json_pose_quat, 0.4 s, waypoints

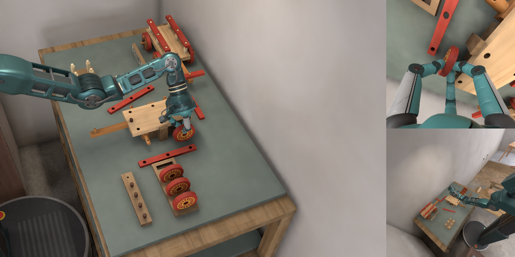R 648 -78 895, 10 -1 -99, -3 100 -1, 12, tips 0 -21 153, 9 5 151, -10 6 150. Base. Camera 235 -985 2040, 29 58 -76, 92 -37 7
{"arm": {"position": [0.648, -0.078, 0.895], "rotation": [0.050, -0.013, 0.999, -0.005], "gripper": 0.012, "thumb": [0.000, -0.021, 0.153], "index": [0.009, 0.005, 0.151], "middle": [-0.010, 0.006, 0.150]}, "base": [0.000, 0.000, 0.000]}

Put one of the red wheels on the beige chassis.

{"arm": {"position": [0.647, -0.072, 0.895], "gripper": 0.000, "thumb": [0.000, -0.008, 0.147], "index": [0.007, -0.002, 0.148], "middle": [-0.011, 0.000, 0.149]}}
